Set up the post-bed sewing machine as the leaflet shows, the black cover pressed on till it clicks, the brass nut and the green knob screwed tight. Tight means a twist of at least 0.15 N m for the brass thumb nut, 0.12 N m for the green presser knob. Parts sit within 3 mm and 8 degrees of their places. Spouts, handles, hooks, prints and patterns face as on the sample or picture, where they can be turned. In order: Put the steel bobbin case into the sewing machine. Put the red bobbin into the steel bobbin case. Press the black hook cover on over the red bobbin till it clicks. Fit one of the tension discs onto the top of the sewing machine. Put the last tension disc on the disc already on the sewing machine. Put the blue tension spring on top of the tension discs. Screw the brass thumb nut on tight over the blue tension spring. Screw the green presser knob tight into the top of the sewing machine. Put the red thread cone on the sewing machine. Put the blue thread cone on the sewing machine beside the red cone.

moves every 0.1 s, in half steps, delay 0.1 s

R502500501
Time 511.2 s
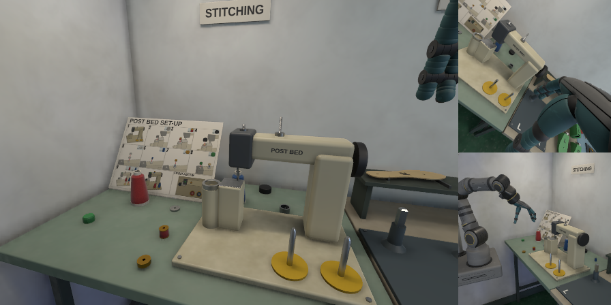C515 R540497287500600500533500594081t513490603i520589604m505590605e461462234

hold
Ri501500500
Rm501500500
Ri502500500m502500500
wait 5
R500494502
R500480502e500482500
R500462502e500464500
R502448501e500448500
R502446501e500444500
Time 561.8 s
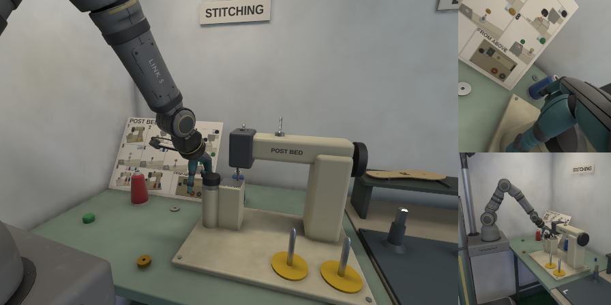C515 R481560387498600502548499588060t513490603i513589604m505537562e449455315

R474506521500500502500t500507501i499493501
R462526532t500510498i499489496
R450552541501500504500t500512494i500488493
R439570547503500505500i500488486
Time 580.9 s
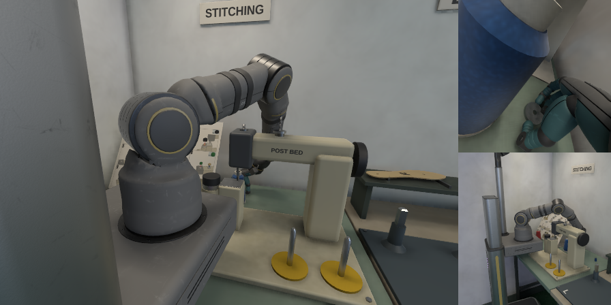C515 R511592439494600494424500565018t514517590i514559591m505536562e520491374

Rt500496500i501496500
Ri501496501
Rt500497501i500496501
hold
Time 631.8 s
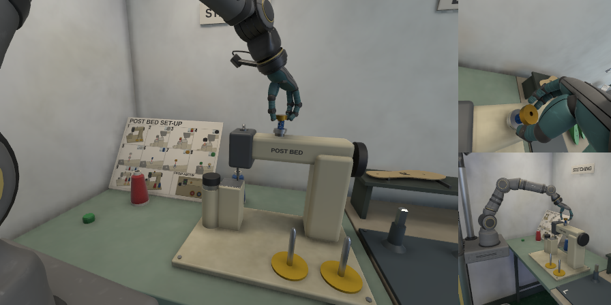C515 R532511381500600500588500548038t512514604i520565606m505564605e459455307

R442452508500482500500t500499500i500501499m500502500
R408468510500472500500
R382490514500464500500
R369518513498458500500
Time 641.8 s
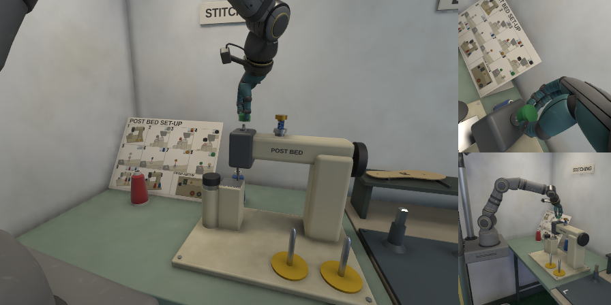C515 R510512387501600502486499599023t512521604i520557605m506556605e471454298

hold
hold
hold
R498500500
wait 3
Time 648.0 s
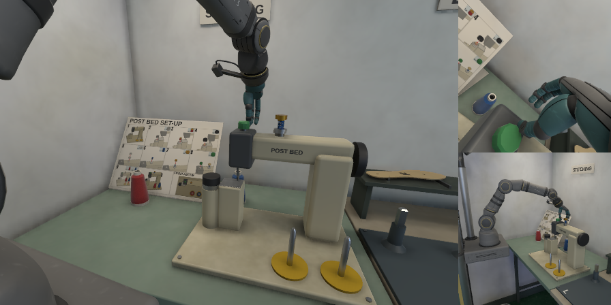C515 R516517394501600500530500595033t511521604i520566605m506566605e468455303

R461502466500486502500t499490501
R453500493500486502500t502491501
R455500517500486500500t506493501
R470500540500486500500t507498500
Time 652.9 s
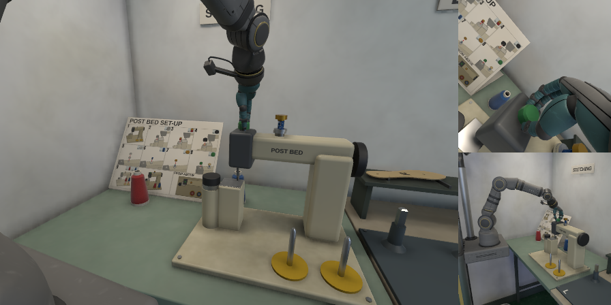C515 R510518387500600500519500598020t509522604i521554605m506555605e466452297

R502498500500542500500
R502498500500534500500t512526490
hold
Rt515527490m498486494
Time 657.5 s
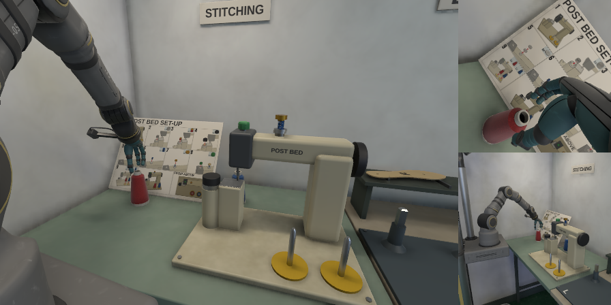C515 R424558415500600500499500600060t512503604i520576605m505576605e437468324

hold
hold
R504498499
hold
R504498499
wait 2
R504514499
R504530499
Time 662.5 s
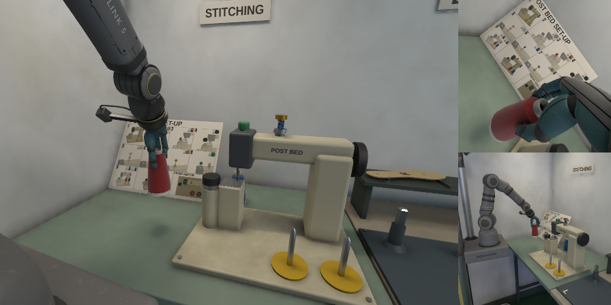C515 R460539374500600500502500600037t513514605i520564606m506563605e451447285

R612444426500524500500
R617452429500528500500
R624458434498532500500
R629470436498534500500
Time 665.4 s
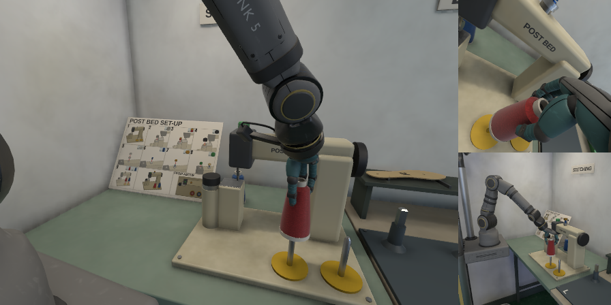C515 R534545343500600500566500575037t513514605i520564606m506563605e469450286

hold
Rt500521495
R499500502
hold
R499500502
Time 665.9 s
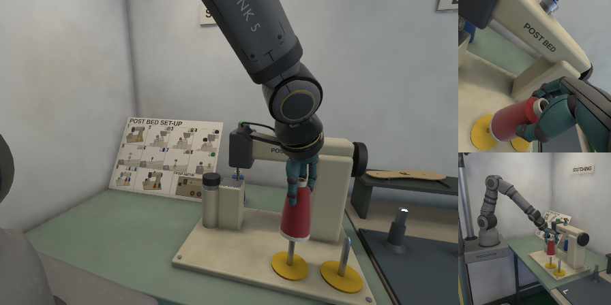C515 R534546343500600500566500575037t512514604i520564606m506563605e469450286

hold
hold
R500520500
R500542500
R500564500
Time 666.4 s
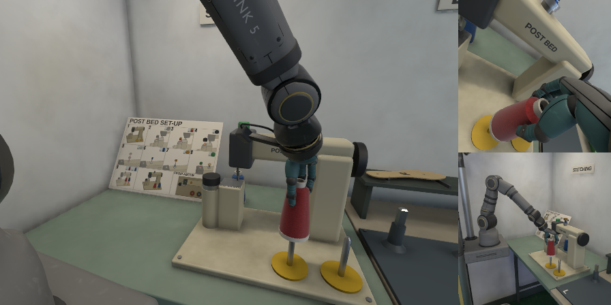C515 R534548343500600500566500575037t512514604i520564606m506563605e471451287

R502570501
R500570502
R500564500
R500554500
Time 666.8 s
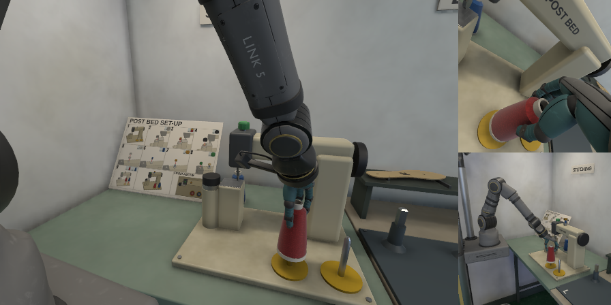C515 R534560343500600500566500575037t512514604i520564606m506563605e482456284

R500542500t502516497i499492498m499493498
R500524502t501505500i500497500m500497500
Rt500499500i500501500m500501500
R500502502t499499500i500501500m501501500
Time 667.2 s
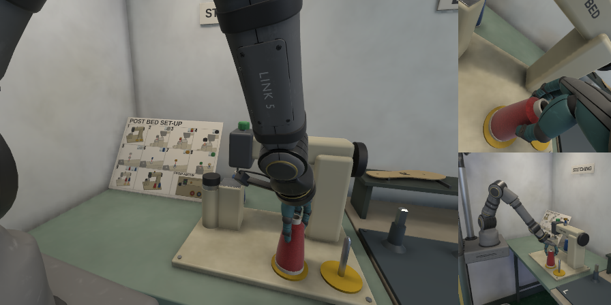C515 R534565343500600500566500575039t513512605i520564606m505564606e488459281

Rt499499500i500502500m500502500
Rt500498500i500503500m500503500
Rt500495500i500506500m500506500
Rt500492500i500508500m500509500
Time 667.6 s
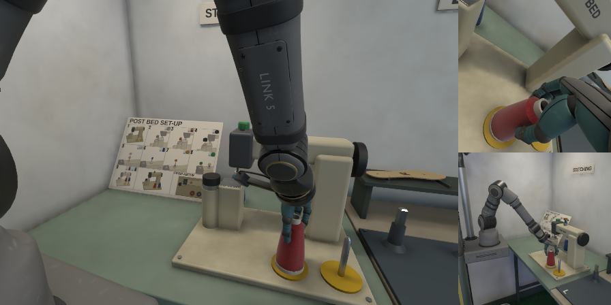C515 R534566343500600500566500575045t512510605i520568606m505567606e488459281

Rt500494500m500507500
Rt500497500
hold
hold
R500482500
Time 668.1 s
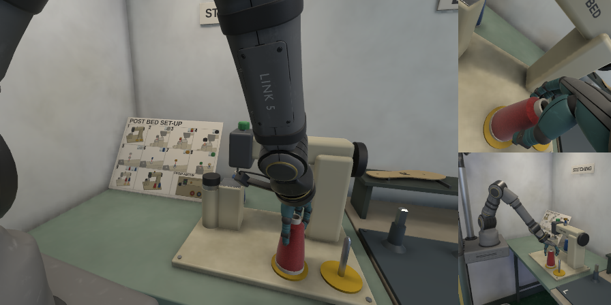C515 R534566343500600500566500575057t512504605i521574606m505574605e488459281

R500462500
R500430502
R502402508t501498500i499502500m500502500
R504376516
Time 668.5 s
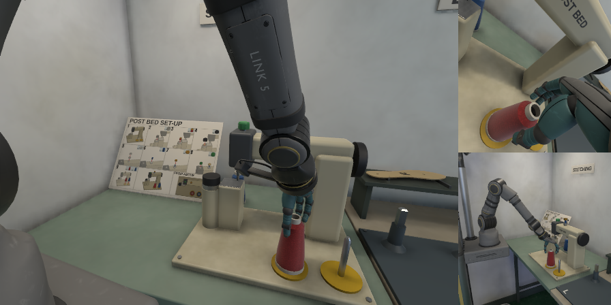C515 R534557344500600500566500575057t512504605i520574606m505574606e478454285

R503362522
R507358529t500499500i500501500
R509362539
R513368554
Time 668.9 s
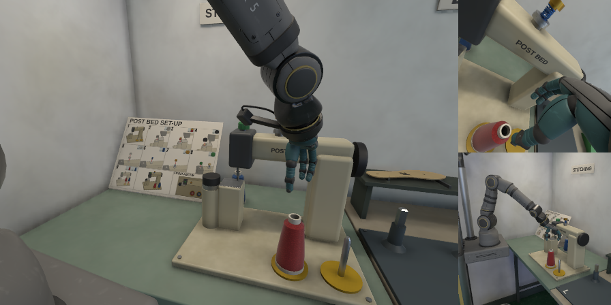C515 R535533348500600500566500576061t513503605i520576606m505576605e464449287

R517378570
R521390588500502500500
R525404603500504500500
R525414613500510500500e542524556
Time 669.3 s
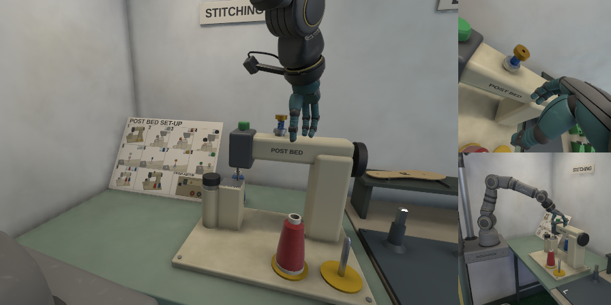C515 R538514361500600500566500575061t513503605i520576606m505576605e464450291

R522422618500516500500
R502436621502524500500
R480454622502530500500
R451488621502528500500
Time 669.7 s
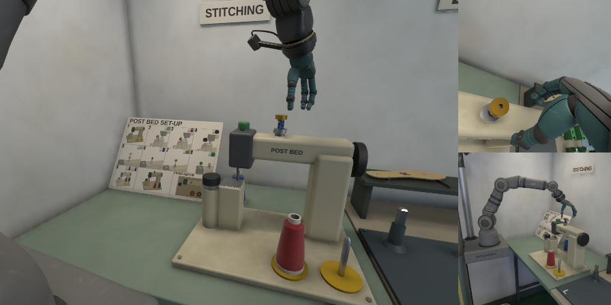C515 R539503381499600499575501567061t513503605i520576606m505576605e470456303

R430518613502522500500
R420548603502514500500
R418566596501508498500
R422582588
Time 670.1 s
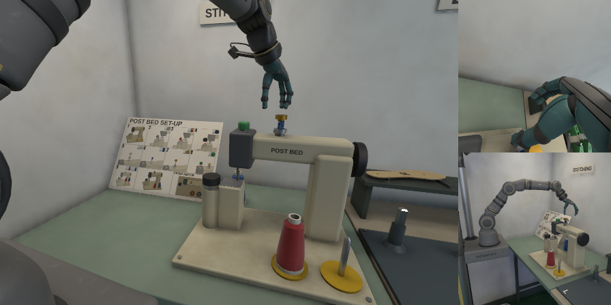C515 R527508399500600500581500558061t513503605i520576606m505576605e468461314

R427592583500504500500
R435604573
R441614563
R451624553502500500500
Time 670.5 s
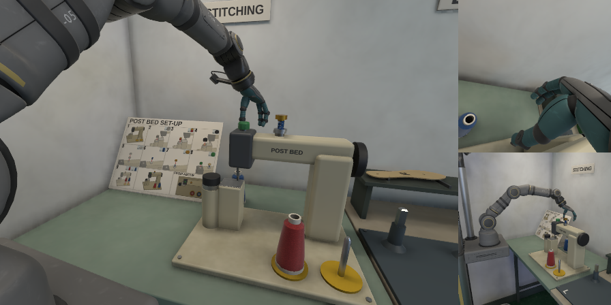C515 R515525412500600499582501557061t513503605i520576606m505576605e464469324

R461630542
R472632531
R480628521
R490610511
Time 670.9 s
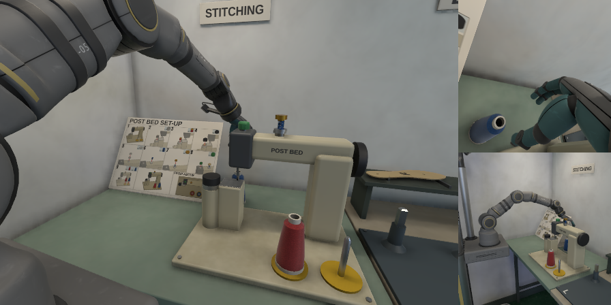C515 R510547419500600500582500557061t513503605i520576606m505576605e462478331

R495584505
R500548500
R500522500
hold
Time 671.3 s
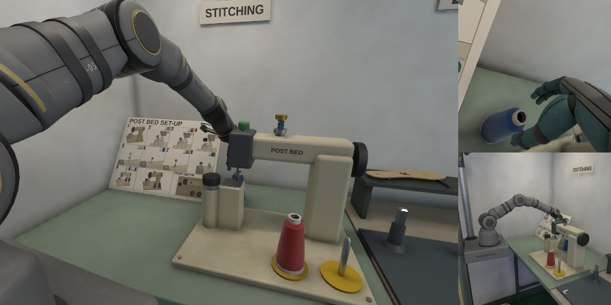C515 R509558419500600500582500557061t513503605i520576606m505576605e462482334

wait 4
R501498498
hold
hold
R501498498
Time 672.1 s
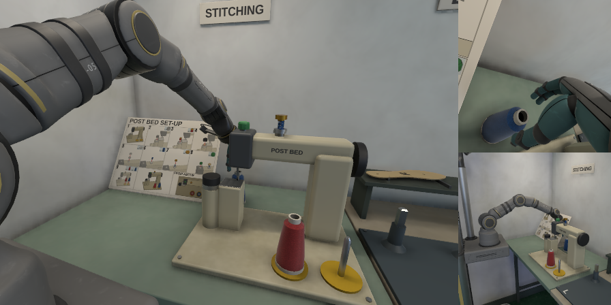C515 R509558419500600500582500557061t513503605i520576606m505576605e462482334

hold
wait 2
R500514502
R499530504
R499546504
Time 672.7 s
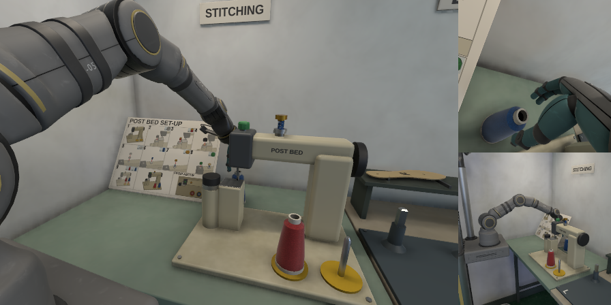C515 R509560419500600500582500557061t513503605i520576606m505576605e462483334

R500552502
R500554500
R500550498
R500534498
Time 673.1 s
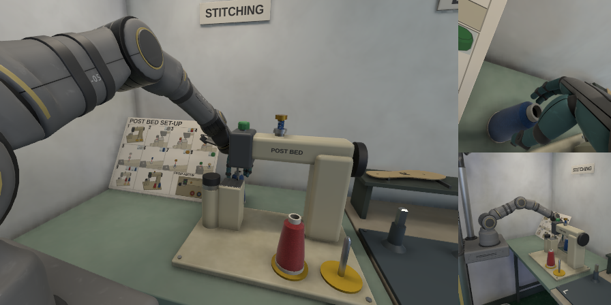C515 R509569420500600500582500557061t513503605i520576606m505576605e461488337

hold
R502504500
Rt500502500i500499500m500497500
Rt500504500i500496500m500495500
hold
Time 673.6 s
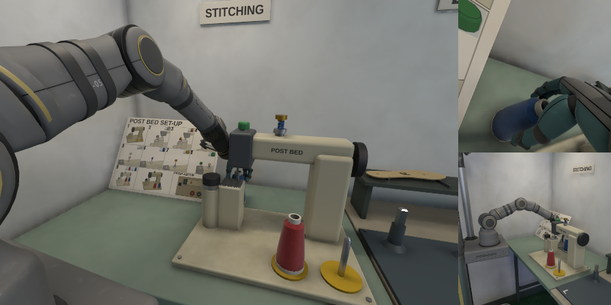C515 R509571420500600500582500557059t513503605i520576606m505574605e461489337

Rt500504500i500496500m500495500
Rt500504500i500496500m500495500
Ri500496500m500495500
Rt500504500i500496500m500495500
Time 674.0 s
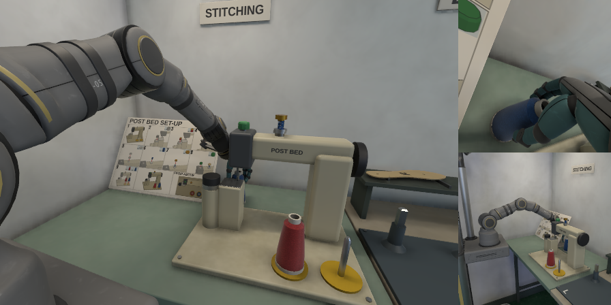C515 R509571420500600500582500557049t513508605i520570606m505568606e461489337

Rt500504500i500496500m500494500
Rt500504500i500495500m500494500
Rt500504500i500495500m500494500
Rt500499500i500495500m500500499
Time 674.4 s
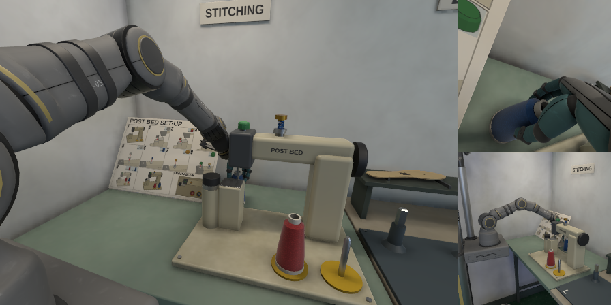C515 R509571420500600500582500557041t513511605i520565606m505563606e461489337

Ri500494500
Rt499501499i500499499m500498499
Rt500510499i500497499m500494499
Rt501517498i499495499m500491499
Rt501514498m500493498
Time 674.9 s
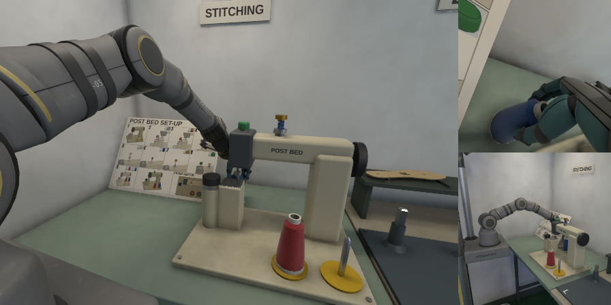C515 R509571420500600500582500557039t513510604i520562605m505562605e461489337

Rt501515498i499494499m500492498
Rt501515498i500493499
hold
Rt501516498
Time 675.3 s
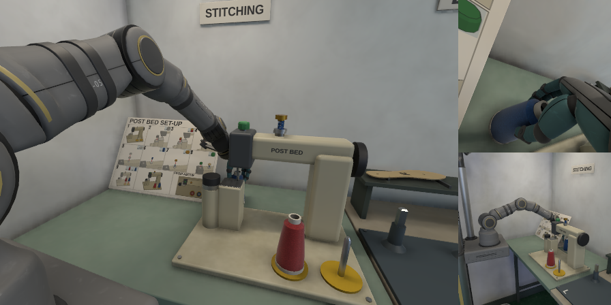C515 R509571420500600500582500557038t513511604i520562605m506561605e461489337

Rm499491497
Rt501517497
hold
R500490500t501518497i499493498
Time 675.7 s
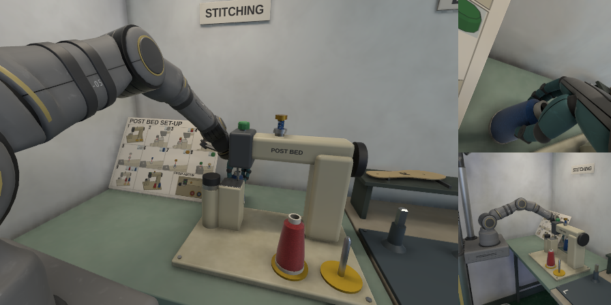C515 R509571420500600500582500557037t513512605i520561605m505561605e461489337

R500472500
R501442498t501518497i499492498m500490497
R501410498t501519497
R503384495t501520496
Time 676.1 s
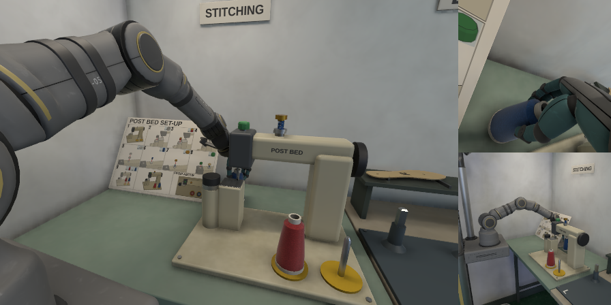C515 R509565420500600500582500557037t514512605i520561605m505561605e461485335

R503368493t501521496m500489497
R504362489
R503358485i499491498
R506360480
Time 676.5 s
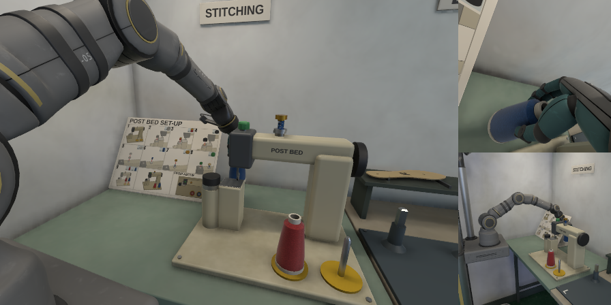C515 R509544418500600500582500557037t514512604i520561605m505561605e461475330

R505360478
R508362473
R509362467
R511366458
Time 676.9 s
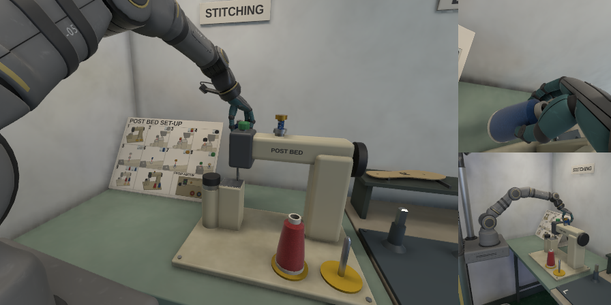C515 R510521415500600500582500557037t514512604i520561605m506561605e462468323

R511368452
R515374443
R519380432
R524390418500502500500
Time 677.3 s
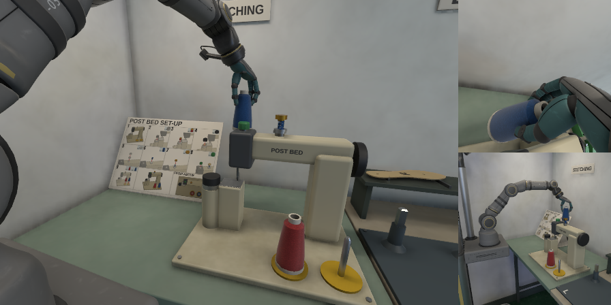C515 R512499407500600500582500557037t514512604i520561605m506561605e462461316

R527402405
R534420393498504500500
R542442383
R551468379498504500500
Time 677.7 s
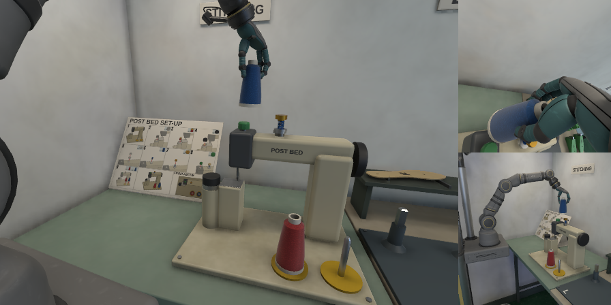C515 R516483391500600500583500556037t514512604i520561605m506561605e461454304

R560494379500506500500
R568522387500508500500
R572546397500508500500
R575568410498508500500
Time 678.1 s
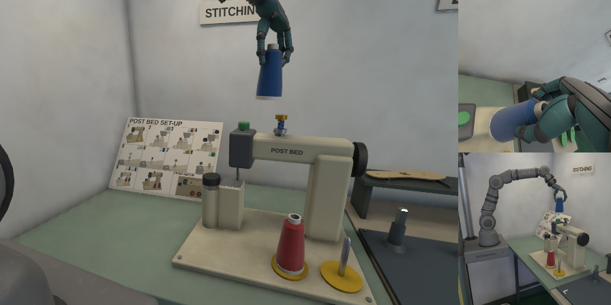C515 R526483371500600501585500553037t514512604i520561605m506561605e459449292

R576584420498508500500
R574596429
R569602436500506500500
R566606439
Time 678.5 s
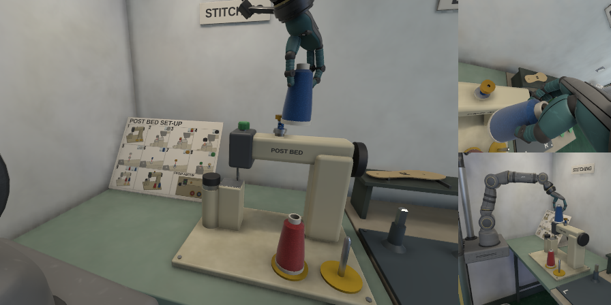C515 R538497357500600500587500550037t514512604i520561605m506561605e460449289

R564608442500504500500
R562610442500504500500
R560612442
R557612445i498492499m500488496
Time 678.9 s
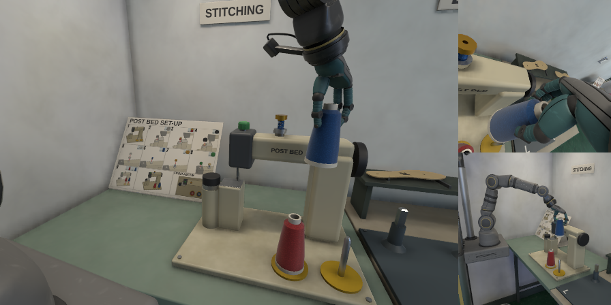C515 R549515348500600500588500548037t514512604i520561605m506561605e465450291

R553614446500502498500
R543606457
R531590468
R518564481
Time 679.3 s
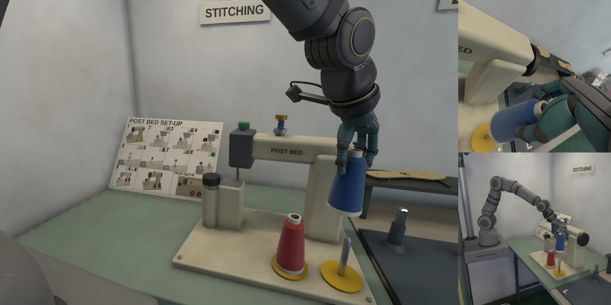C515 R557534339500600500588500547037t514512604i520561605m506561605e473453294

hold
R501512498
hold
hold
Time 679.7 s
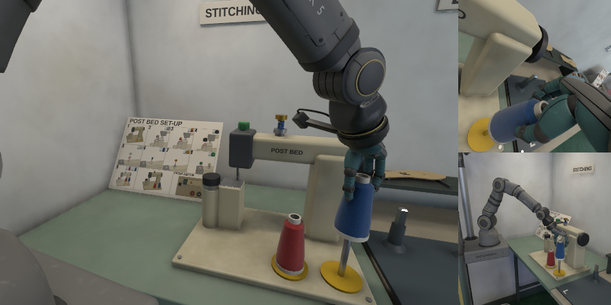C515 R559540337500600500588500547037t514512604i520561605m506561605e475454295

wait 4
R500500502
hold
hold
R500504502
R500508500
R500512500
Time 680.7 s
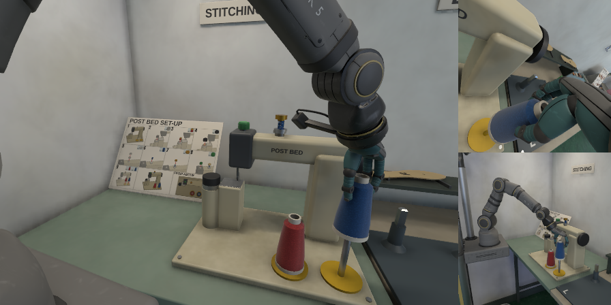C515 R559541338500600500588500547037t514512604i520561605m506561605e475455295

R500514500
R500520500
R500524500
R500520500
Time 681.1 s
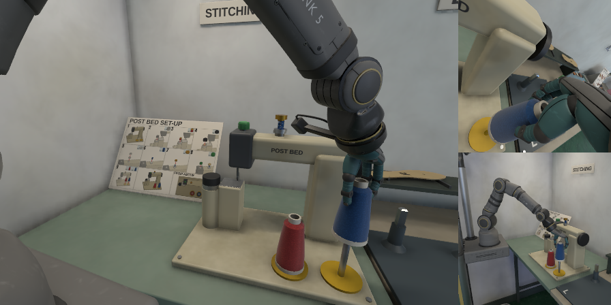C515 R559543337500600500588500547037t514512604i520561605m506561605e477455295

hold
hold
hold
R500520502
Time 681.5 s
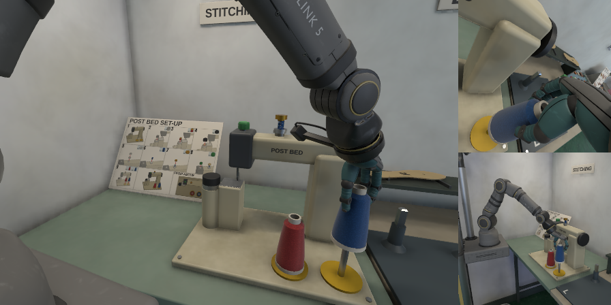C515 R559546337500600500588500547037t514512604i520561605m506561605e477456296

R500542502
R500564500
R500570500
R500570500
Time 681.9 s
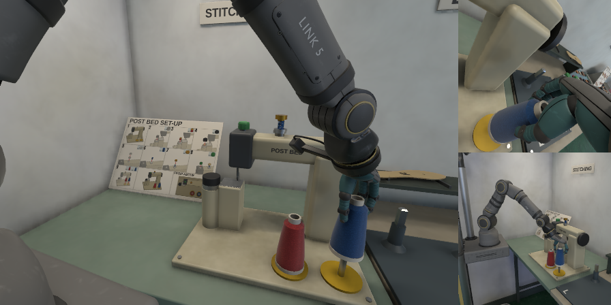C515 R559554337500600500588500547037t514512604i520561605m506561605e481458297

R500566500
R500556500
R500542500t500516498i500494499m499491497
R500526502t500505500i500498500m500497499
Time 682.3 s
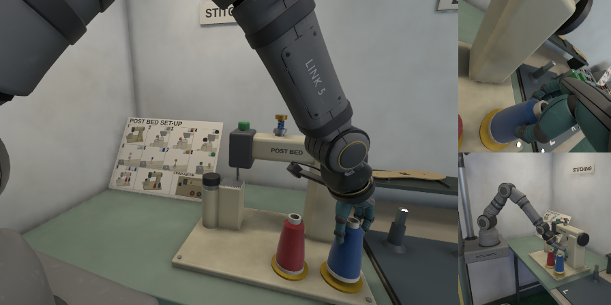C515 R559564337500600500588500547037t514512605i520562605m506561605e487462297

Rt500499500i500501500m500501500
Rt500499500
Rt500499500i500502500m500502500
Rt500498500i500503500m500503500
Rt500495500i500508500m500508500
R500500500t500492500i500510500m500511500
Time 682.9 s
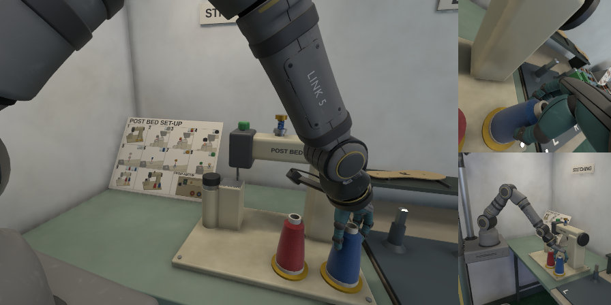C515 R559566338500600500588500547043t513509605i520564606m506564605e488463297

Rt499495500
Rt499499500m500505500
hold
hold
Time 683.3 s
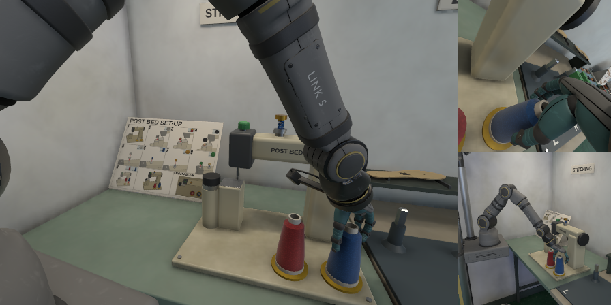C515 R559566338500600500588500547057t513504605i520573606m506574605e488463297

R500478500t500501500
R500458500
R500434500
R498426500
R498420499
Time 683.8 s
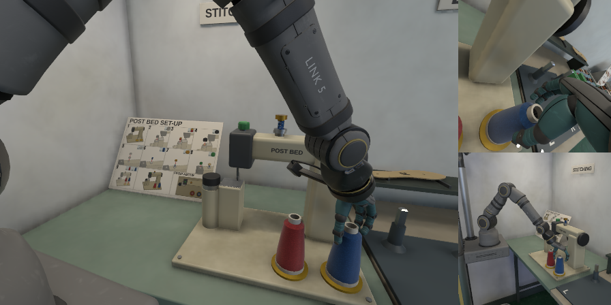C515 R559559337500600500588500547057t513505605i520573606m506574605e483459297

R493416497
R488410493
R481406490
R479414489
